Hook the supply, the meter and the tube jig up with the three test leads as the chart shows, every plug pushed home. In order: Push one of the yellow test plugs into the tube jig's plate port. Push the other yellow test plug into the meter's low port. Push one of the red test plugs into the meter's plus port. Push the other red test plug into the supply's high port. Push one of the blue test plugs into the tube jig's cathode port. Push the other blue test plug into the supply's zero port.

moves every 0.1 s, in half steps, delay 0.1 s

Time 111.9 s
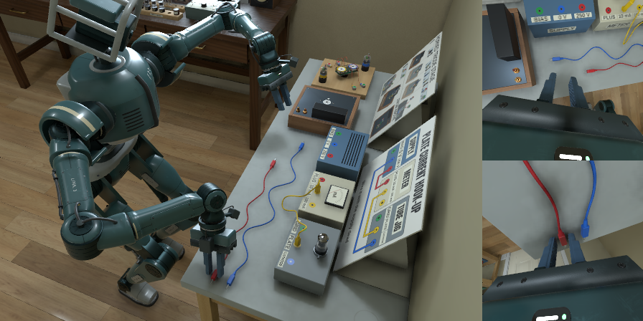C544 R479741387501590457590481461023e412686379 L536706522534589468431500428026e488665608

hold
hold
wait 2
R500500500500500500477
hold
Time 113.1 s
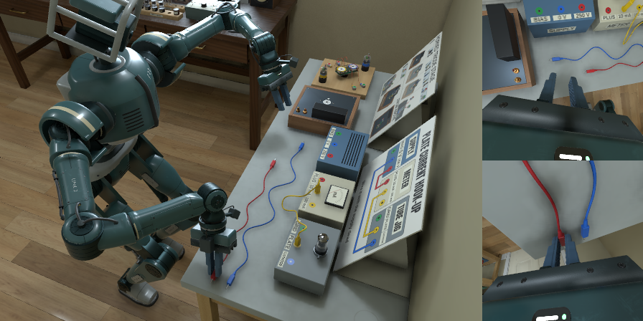C544 R479741387500590457590481461011e412686380 L536706522534589468431500428026e488665608

R502464503510510497500
R504452507513514495500
R512450516517522493500
R522452526520530491500
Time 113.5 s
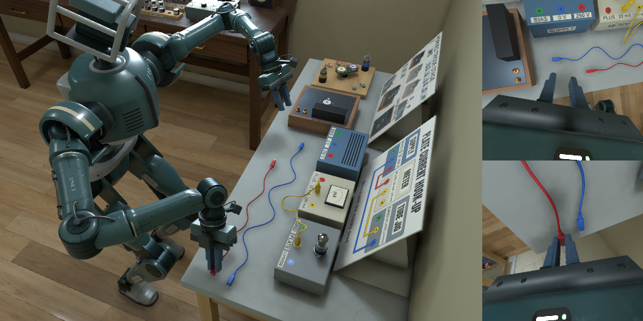C544 R480734388500593463587482454011e412684379 L536706522533589468431500428026e488665608

R534466543523536489500
R544476551523540484500
R549486557522542482500
R551488560523544480500
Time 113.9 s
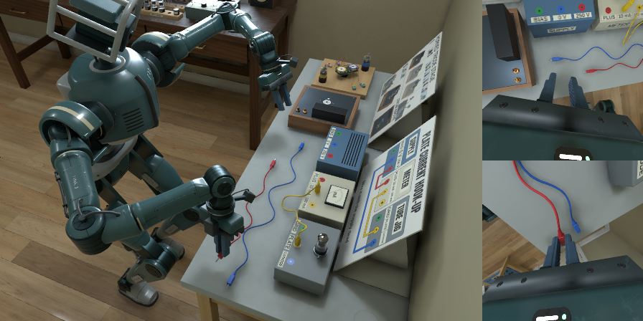C544 R486727395501597477571483432011e417683381 L536706522534589468431500428026e488665608

R553488564522544478500
R555488563518544476500
R557488562517544474500
R557486562515544470500
